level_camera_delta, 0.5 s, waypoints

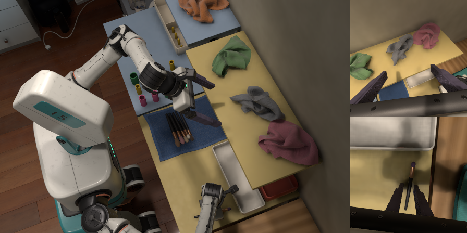R 17 1499 364, 0 100 0, 23 0 -97, 29. L 31 1052 595, 64 77 6, 9 0 -100, 128. Base. Camera 1515, -8 88 47, 100 9 0

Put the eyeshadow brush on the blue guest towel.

R500503500501500499497 L500500500 B500500500
